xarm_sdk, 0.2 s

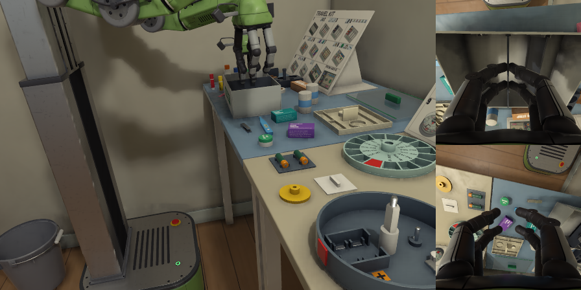R 434 -340 997, 0 1 -100, -22 97 0, 24, tips 18 -20 147, 18 20 147, -18 20 147, -18 -19 146. L 488 -23 895, 1 1 -100, 9 100 1, 0, tips 18 6 146, 18 -8 146, -18 -7 146, -18 7 145. Base. Camera 246 -1069 1147, 10 91 -41, 98 -16 -11
right.set_servo_cartesian([434.1, -340.0, 996.9, 179.8, 0.2, -167.1])
right.set_gripper_position(164)
right.move_thumb(18.4, -20.2, 146.7)
right.move_index(18.4, 20.0, 146.6)
right.move_middle(-18.4, 20.0, 146.6)
right.move_ring(-18.4, -19.3, 146.4)
left.set_servo_cartesian([488.3, -23.4, 894.6, 179.6, 0.6, 175.0])
left.set_gripper_position(0)
left.move_thumb(18.4, 5.6, 146.2)
left.move_index(18.4, -7.6, 145.9)
left.move_middle(-18.4, -6.9, 145.7)
left.move_ring(-18.4, 6.7, 145.5)
base.move(0.0, 0.0, 0.0)

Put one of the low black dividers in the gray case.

right.set_servo_cartesian([433.9, -340.2, 996.9, 179.8, 0.2, -167.1])
right.set_gripper_position(166)
right.move_thumb(18.4, -20.7, 146.2)
right.move_index(18.4, 20.3, 146.7)
right.move_middle(-18.4, 20.3, 146.7)
right.move_ring(-18.4, -19.6, 146.5)
left.set_servo_cartesian([487.1, -24.1, 891.9, 179.6, 0.5, 174.5])
left.move_thumb(18.4, -7.9, 139.2)
left.move_index(18.4, 11.6, 135.9)
left.move_middle(-18.4, 11.0, 136.4)
left.move_ring(-18.4, -9.4, 137.4)
base.move(-0.1, -0.1, 0.0)
